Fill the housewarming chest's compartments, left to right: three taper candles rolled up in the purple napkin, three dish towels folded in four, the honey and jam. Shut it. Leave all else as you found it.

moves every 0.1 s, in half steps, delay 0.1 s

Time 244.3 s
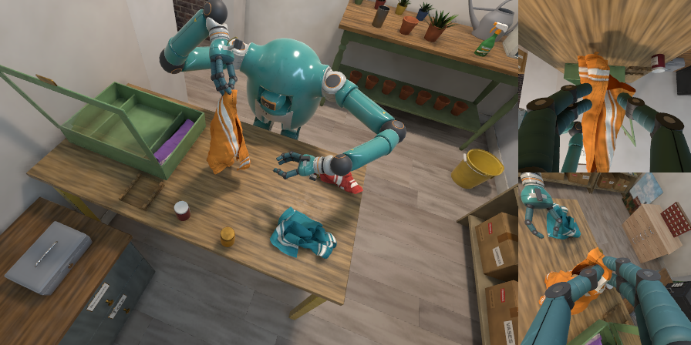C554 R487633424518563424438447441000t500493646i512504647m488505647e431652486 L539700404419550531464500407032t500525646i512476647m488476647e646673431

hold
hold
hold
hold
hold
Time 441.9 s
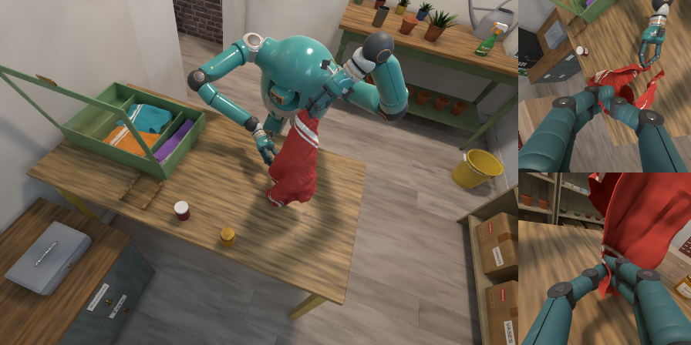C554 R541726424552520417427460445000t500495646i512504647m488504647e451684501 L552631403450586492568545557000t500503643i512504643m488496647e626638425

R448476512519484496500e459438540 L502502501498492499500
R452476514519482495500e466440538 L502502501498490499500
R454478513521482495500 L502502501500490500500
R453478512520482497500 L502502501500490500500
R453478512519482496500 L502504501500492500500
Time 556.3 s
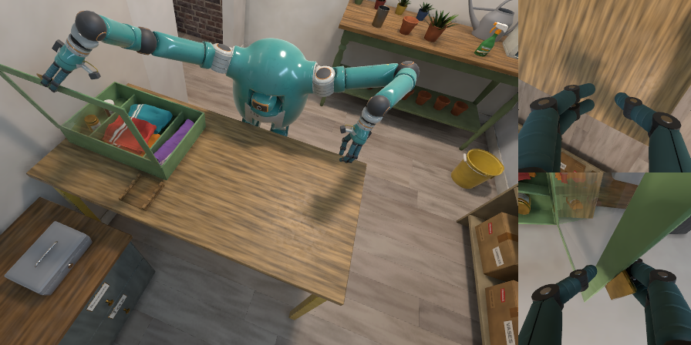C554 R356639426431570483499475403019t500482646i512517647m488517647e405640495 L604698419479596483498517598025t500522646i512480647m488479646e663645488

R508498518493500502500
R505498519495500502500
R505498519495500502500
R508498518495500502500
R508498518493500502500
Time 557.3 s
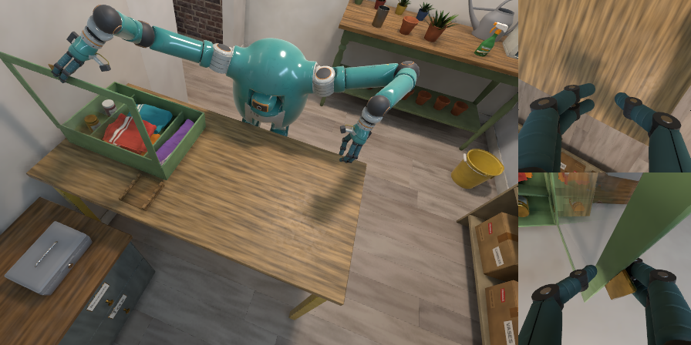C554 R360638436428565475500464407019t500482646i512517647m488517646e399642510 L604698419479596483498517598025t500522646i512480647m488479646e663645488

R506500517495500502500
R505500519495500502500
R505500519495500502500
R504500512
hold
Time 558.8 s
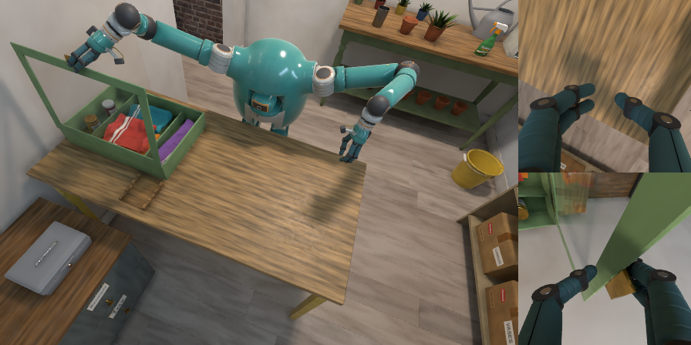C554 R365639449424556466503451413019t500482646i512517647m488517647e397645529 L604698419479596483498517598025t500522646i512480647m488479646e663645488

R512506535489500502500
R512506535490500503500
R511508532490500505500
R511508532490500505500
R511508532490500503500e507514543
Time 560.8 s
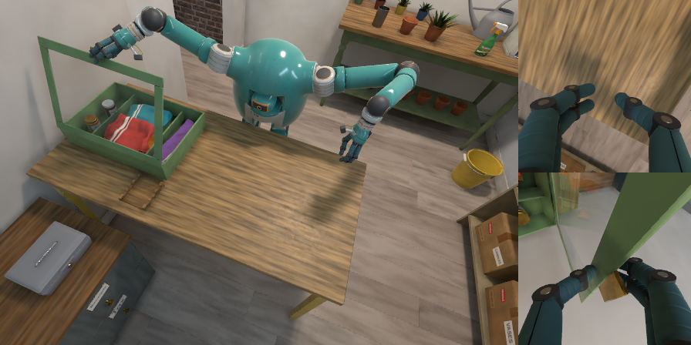C554 R372644468421542456507434425019t500481646i512517647m488517647e402652558 L604698419479596483498517598025t500522646i512480647m488479646e663645488

hold
R499498497
R498498495 B499501499
R497500490500498500500 B498502498
R498500489 B497503497
R499500487 B497503496
R496500481500498500500 B496504495
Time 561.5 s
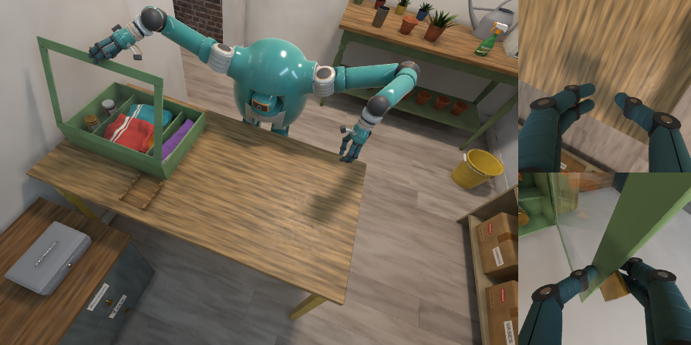C554 R372643468421542456507434425018t500482645i512517647m488517647e402651558 L604698419479596483499517598025t500522646i512480647m488479646e664645488

R493500478 B495505494
R493500474500496500500 B494506493
R494500472t500500501 B493506493
R492500469500496500500 B492507492
R491500467500496500500 B492507491
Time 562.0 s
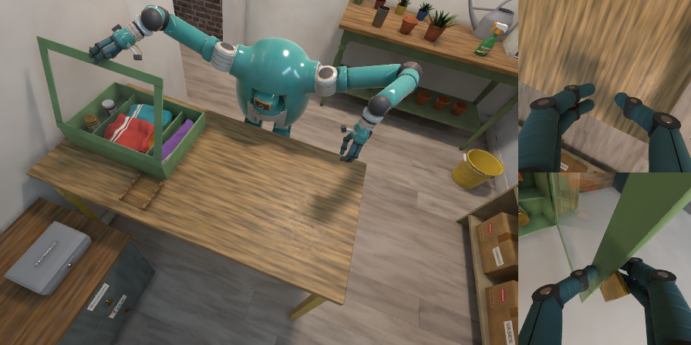C554 R372643467421542456507434425018t500482645i512517647m488517647e405650559 L605698420479596483501517599025t500522646i512480647m488479646e666645487

R491500462500496500500 B492508490
R490500460500496500500 B491509489
R490500458500496500500t500500499 B490510488
R491500456499496502500 B489510488
R489500455499494502500 B489510488
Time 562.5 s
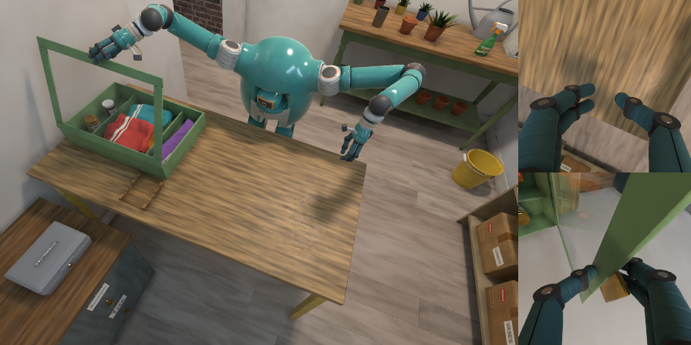C554 R372643467421542456507435425018t500482646i512517647m488517647e409648560 L606698421478596484505517598025t500522646i512480647m488479646e669645486

R488500453500494500500 B489510487
R487500450498494499500 B488511486
R488500448500494500500 B488511486
R487500450500494500500 B488512486
R488500448500494500500 B488512486
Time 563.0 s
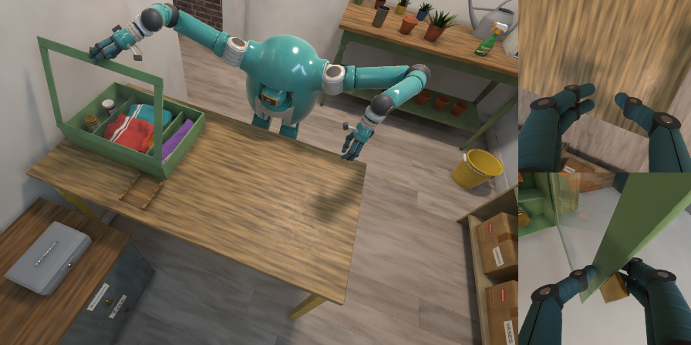C554 R372643468421542456507435425018t500482645i512517647m488517647e415647562 L607698423478596485510517598025t500522646i512480647m488479646e674645484

R487500446500494500500 B487512486
R488500446499494502500 B487512486
R488500448499494502500t500501500 B488512486
R486500447500494500500 B488512485
R487500446498494499500e498494461 B488511485
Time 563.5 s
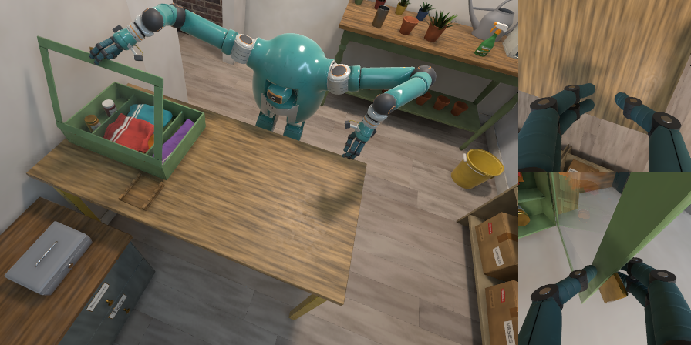C554 R372643468421542456508435425019t500481645i512517647m488517647e422647562 L609698424477596486515517597025t500522646i512480647m488479646e679645482

R488500448498494499500 B488511486
R489498451500494500500 B488511487
R489502451500494500500t500501500 B488511487
R488502453 B489511487
R487502454499496502500 B489510487
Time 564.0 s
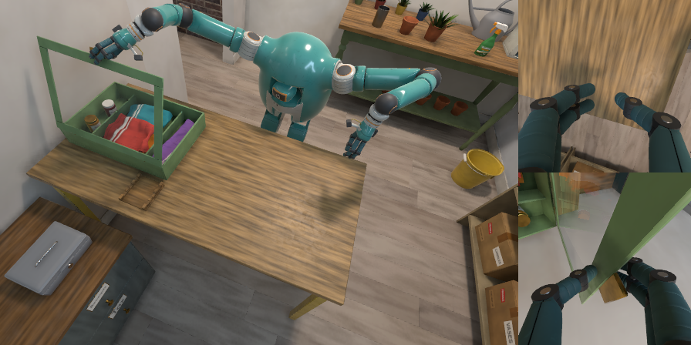C554 R372643467421542455507434425019t500482645i512517647m488517647e429646561 L610698426476596488520517597025t500522646i512480647m488479646e683645479

R489500455499494502500 B489510488
R490500460500494500500 B490509489
R491500462500496500500 B491509490
R489502462500496500500 B492508490
R489502466 B492508491
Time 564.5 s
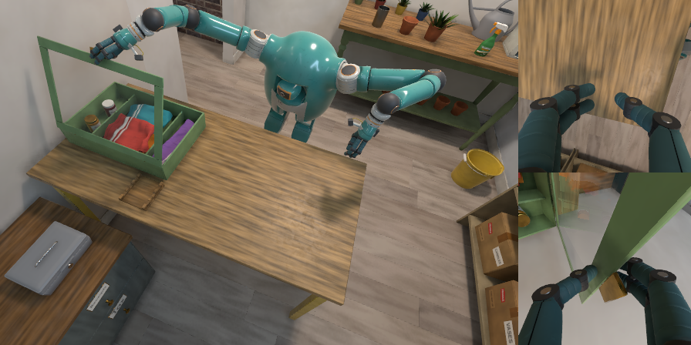C554 R372643468421542456507434425018t500482646i512517647m488517647e437646560 L612698427476596489524517596025t500522646i512480647m488479646e687645477

R492500469500496500500 B493507491
R493500474 B493506492
R494500476 B494505493
R495500479500498500500 B495505495
R496500483 B496504495
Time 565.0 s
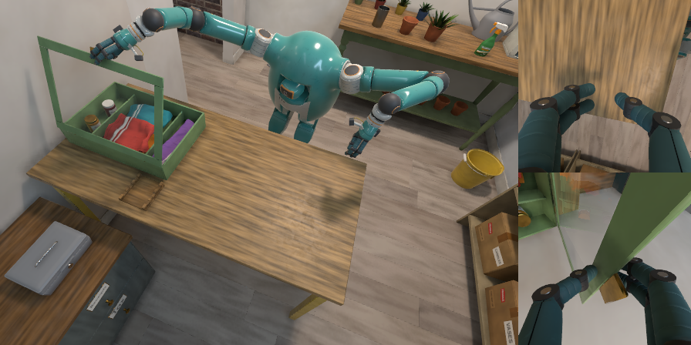C554 R372643468421542456507434425018t500482646i512517647m488517647e442647558 L613698427475596490527517595025t500522646i512480647m488479646e689645476

R497500486499498502500 B497503496
R496500488e503496493 B497502497
Re502494494
R499500497
hold
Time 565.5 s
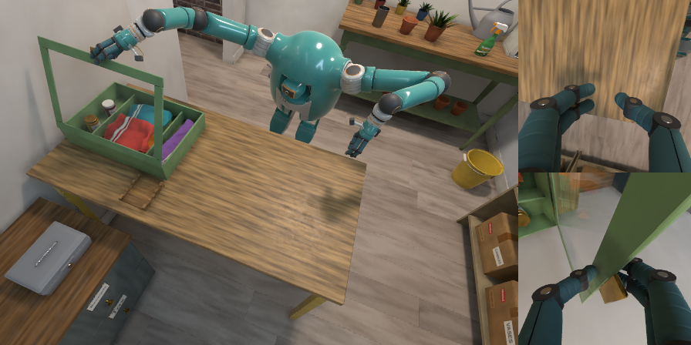C554 R372643468420541456507434425018t500482646i512517647m488517647e445646558 L613698428475596490528517594025t500522646i512480647m488479646e690645475

hold
hold
hold
R503506514497502497500
R508512529495502492500
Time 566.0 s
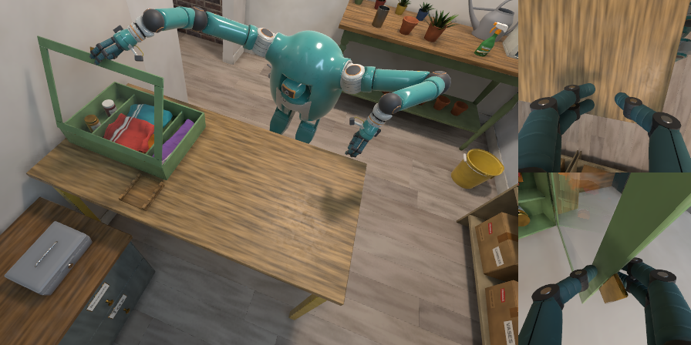C554 R372644468420541456507434425018t500482646i512517647m488517647e445646557 L613698428475596490528517594025t500522646i512480647m488479646e690645475

R509516538493502491500
R510516536493504491500
R511518534493504491500
R511518532493502491500
R511518534495502492500
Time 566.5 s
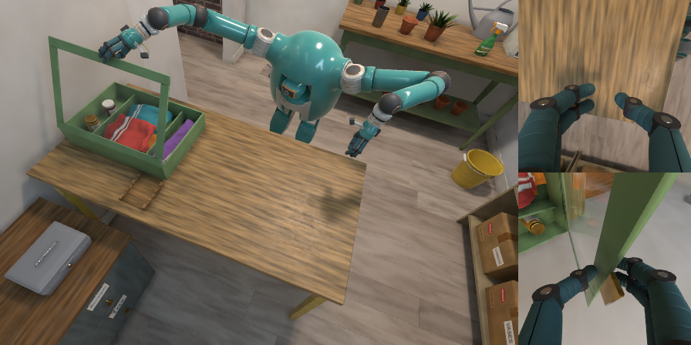C554 R375648477422545455499429430018t500482646i512517647m488517647e444647568 L613698428475596490528517594025t500522646i512480647m488479646e690645475

R511518534495504492500
R511520532495504492500
R512522530495502492500
R512522530495502490500
R510522530497504490500
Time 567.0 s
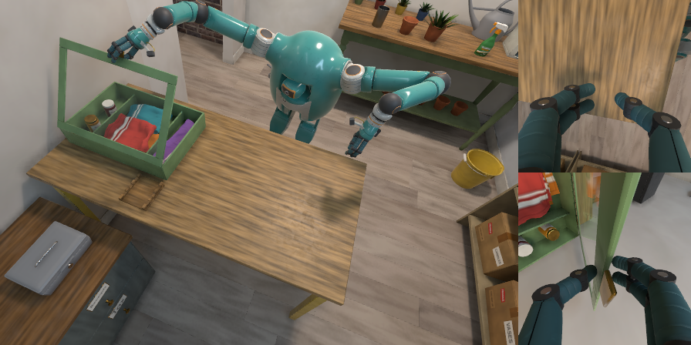C554 R379654486425548455492426434018t500482646i512517647m488517647e444648578 L613698428475596490528517594025t500522646i512480647m488479646e690645475

R510522530497504490500
R510524530497502490500
R510524530497502490500
R510526530497502490500
R509526527497502492500
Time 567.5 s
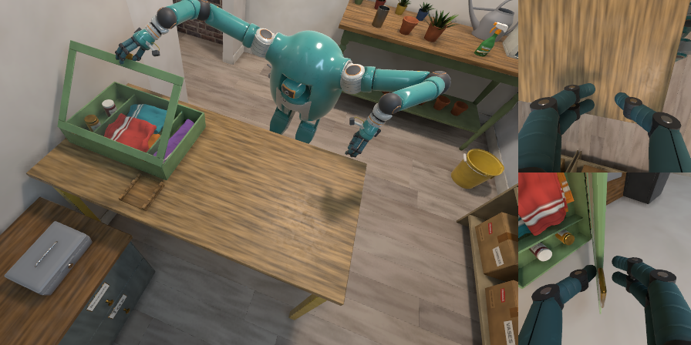C554 R382660494428553456484425436019t500481646i512517647m488517647e446648587 L613698428475596490528517594025t500522646i512480647m488479646e690645475

R509526527497502492500t500501499
R509526527496502494500
R510526525496502494500
R510530525496502494500t500502499
R510530525496502494500
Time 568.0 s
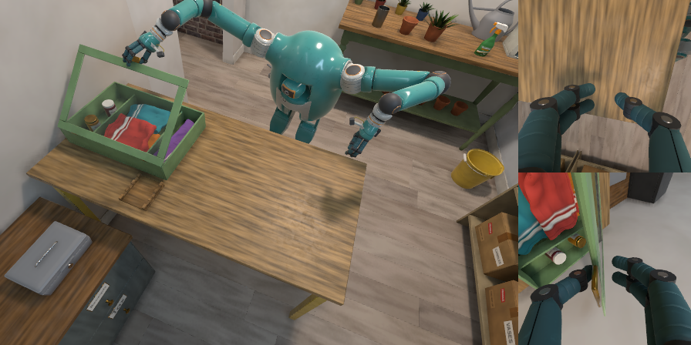C554 R384668501430556455478424439019t500481645i512517647m488517647e448648596 L613698428475596490528517594025t500522646i512480647m488479646e690645475

R508530524498502495500
R508530524498502495500t500502500
R509530523496502494500
R509530523495502496500
R509532523495502496500t500503500
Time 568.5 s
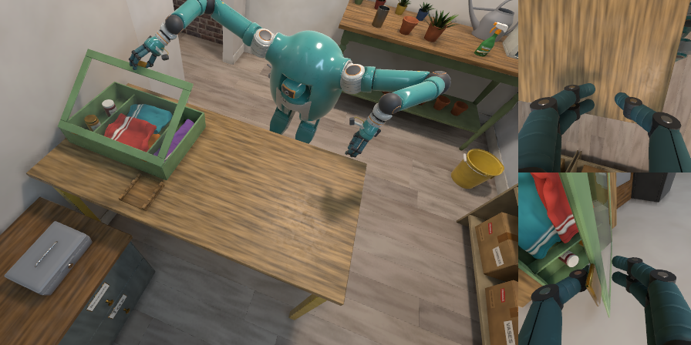C554 R387676508432557454473423443019t500481646i512517647m488517647e451648603 L613698428475596490528517594025t500522646i512480647m488479646e690645475

R509532521494502498500
R507534522494502498500t500503499e511504521
R507534520494502498500
R507532520494502500500
R507534520494502500500
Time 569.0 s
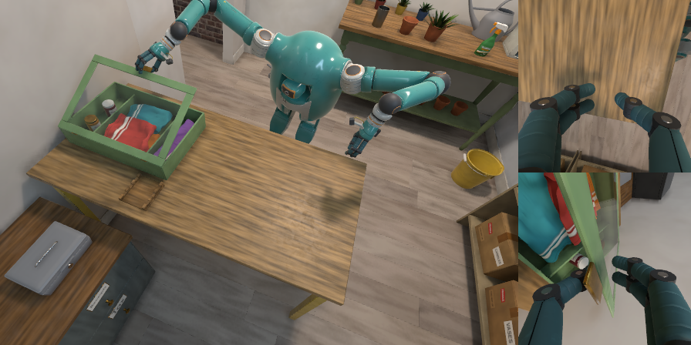C554 R389685513432556452471420447018t500482646i512517647m488517647e455648609 L613698428475596490528517594025t500522646i512480647m488479646e690645475

R506536517494502498500
R506536517494502498500t500501499
R506536517494500498500
R508534518494500500500
R507534520493502502500
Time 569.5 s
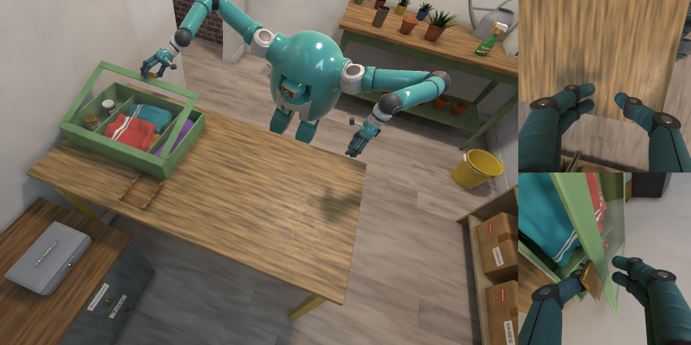C554 R391695518433554450469418452018t500482645i512517647m488517647e458647613 L613698428475596490528517594025t500522646i512480647m488479646e690645475

R505536519491502501500
R506536517491500501500e507512515
R506536517491500501500
R504534517491500501500
R505534515494500500500t500502500
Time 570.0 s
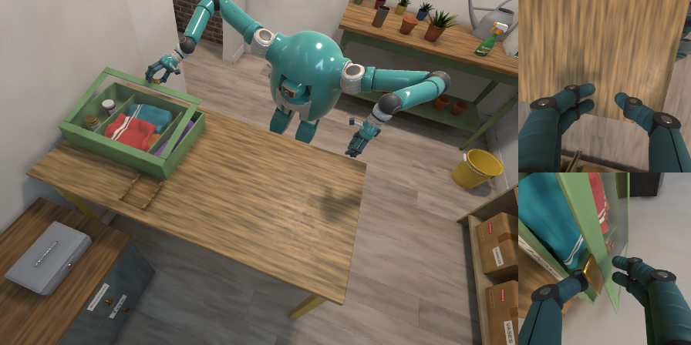C554 R392704523431549446470414460019t500482645i512517647m488517647e460649617 L613698428475596490528517594025t500522646i512480647m488479646e690645475

R505522508
hold
Rt500503499
hold
R499500502
R500506504498502499500
R502514507
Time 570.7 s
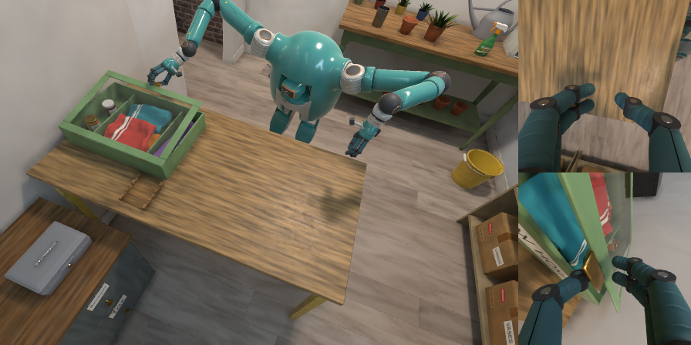C554 R393708524432548445470413461019t500482646i512517647m488517647e460650618 L613698428475596490528517594025t500522646i512480647m488479646e690645475

R503516508498502499500
R503518508498502499500
R503518508496502499500
R504518506
R502518505498502499500
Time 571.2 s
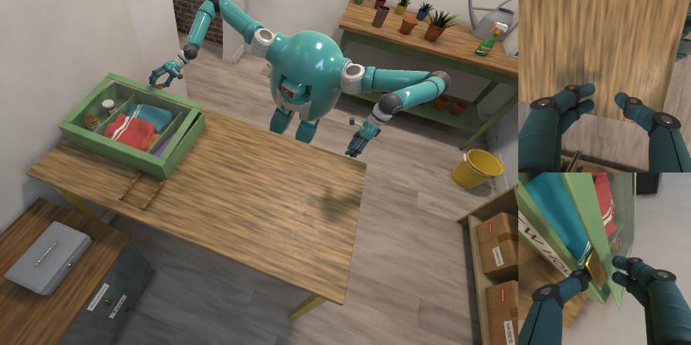C554 R394713526431547445468412464018t500482646i512517647m488517647e460652619 L613698428475596490528517594025t500522646i512480647m488479646e690645475

R502520505498502499500
R500520504498502499500
R500518504498502499500
R501518503496502499500
R501520503
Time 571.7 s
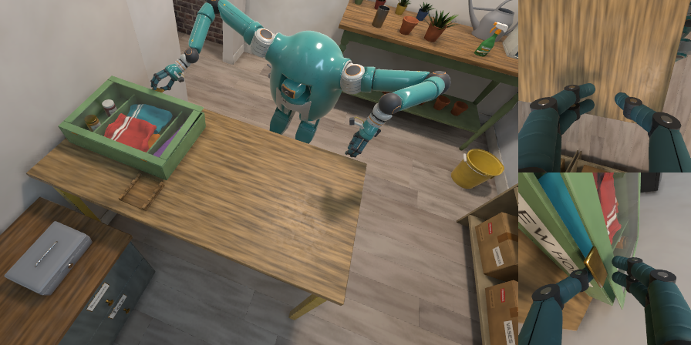C554 R394718527430547445467412467018t500482646i512517647m488517647e459653618 L613698428475596490528517594025t500522646i512480647m488479646e690645475

R501520503498502499500
R501520503496502500500
R501520503496500500500
R501520503496500500500
R499520502496500500500e492500488
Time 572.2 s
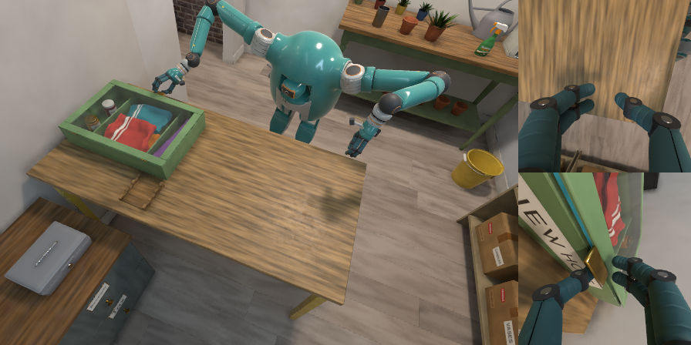C554 R394723527430545444466411470018t500482645i512517647m488517647e458656617 L613698428475596490528517594025t500522646i512480647m488479646e690645475

R500518500496500500500e491496486
R502512501
Rt500499500
hold
R500500500t500498501
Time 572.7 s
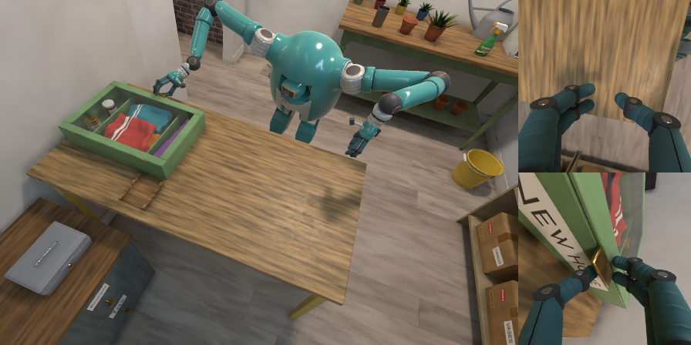C554 R394727528430543443467410473017t500483645i512517647m488517647e456656615 L613698428475596490528517594025t500522646i512480647m488479646e690645475

hold
R500504500
R500506500
R500506500e495494492
R500506500e494492489
R500506500i500499500e495492490
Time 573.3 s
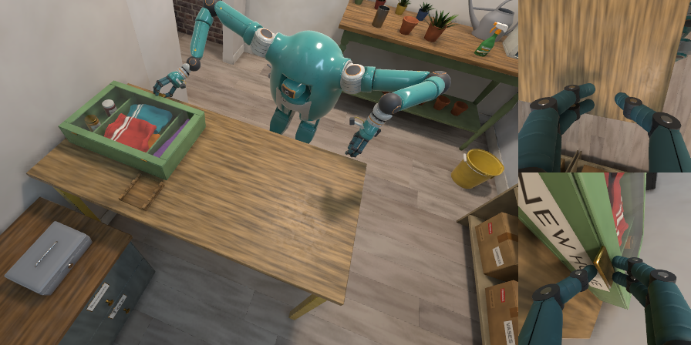C554 R394728528430543443467410473019t500482646i512518647m488517647e456655614 L613698428475596490528517594025t500522646i512480647m488479646e690645475

R500508500e495494490
R500508500e497498492
Re497500497
Ri500497499
Ri500496499m500497499
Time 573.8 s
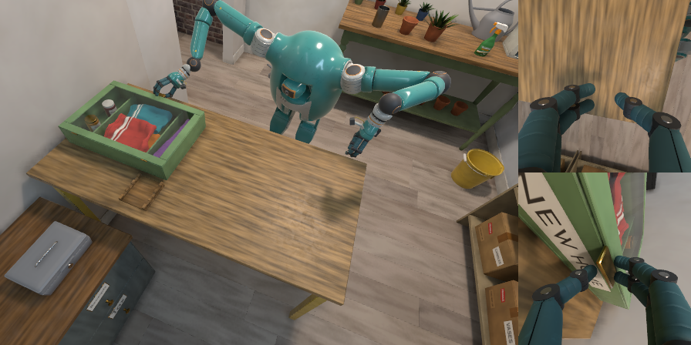C554 R395728528430542443467409473021t500482646i512520647m488519647e455654612 L613698428475596490528517594025t500522646i512480647m488479646e690645475

R500504500t500496500i500500499m500501499 Lt500504500i500495500m500496500
R504498512t500487500i500510499m500511499 Lt500512500i500487500m500488500
R508494524t500480500i500521499m500522499e517490522 Lt500520500i500479500m500480500
R512490530t500475499i500528499m500527499 Lt500525500i500475500m500475500
R513492533t500475499i500526500m500525500 Lt500522500i500478500m500478500
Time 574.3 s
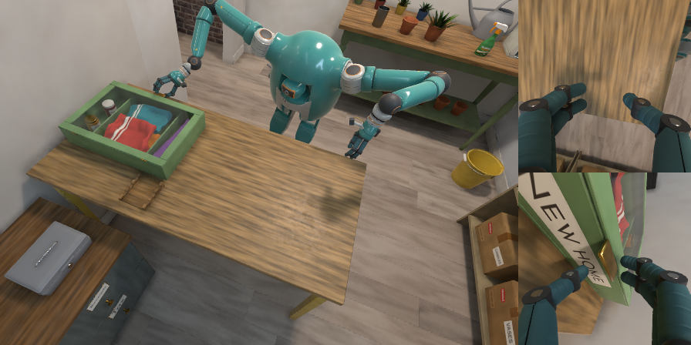C554 R396727531430543443467410473049t500467646i512532646m488533646e457653615 L613698428475596490528517594054t500536646i512465647m488465647e690645475

R512492530i500516500
R510494530t500491500
R510490523
R511482515501498498500
R510474506503498497500
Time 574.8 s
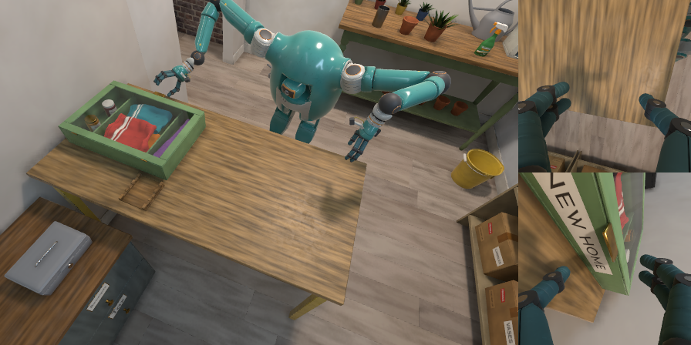C554 R399725538430543443467410473090t500446646i512553646m488553646e463652622 L613698428475596490528517594089t500554646i512447647m488448647e690645475

R510468497503498497500
R508466495501498496500
R508466495501498496500
R508466495503498497500
R508466495503498497500
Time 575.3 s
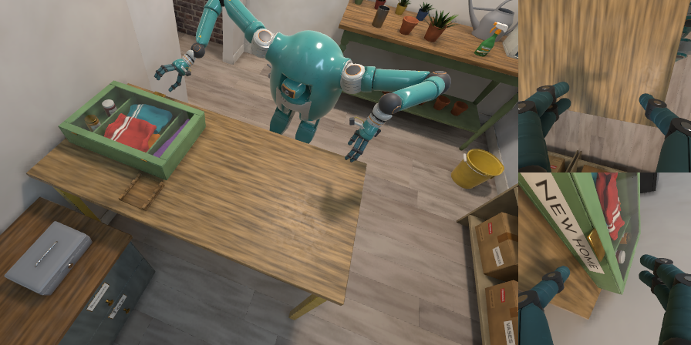C554 R401716538432547443465412470090t500446646i512553646m488553646e468646625 L613698428475596490528517594090t500554646i512447647m488447647e690645475

R508464495501498496500
R508464495502498494500
R508466490504498495500
R509468488504498495500
R510470485504496495500
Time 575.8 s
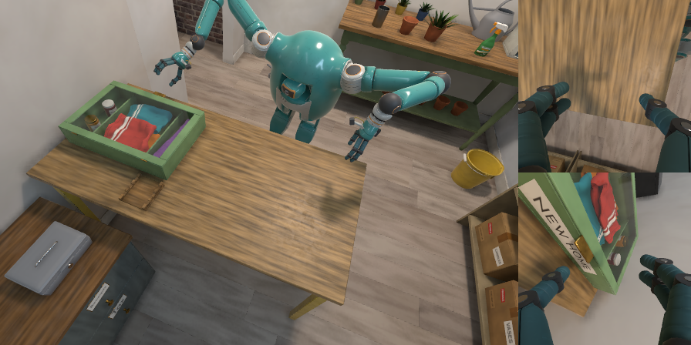C554 R404707536435551443462414466090t500446646i512553646m488553646e472638623 L613698428475596490528517594090t500554646i512447647m488447647e690645475

R510470485504496495500
R511470483504496495500
R511470483504496495500
R511470483504496495500
R510468485504496495500
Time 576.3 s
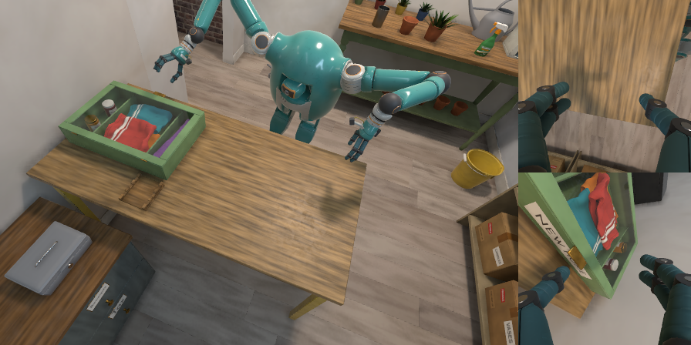C554 R407699531440556443459417461090t500446646i512553646m488553646e475627617 L613698428475596490528517594090t500554646i512447647m488447647e690645475

R508472486504498495500
R507474488503498497500e516474480
R508476486503498497500e508496501
R508472484504496495500e505506510
R508472484504496495500e503506510
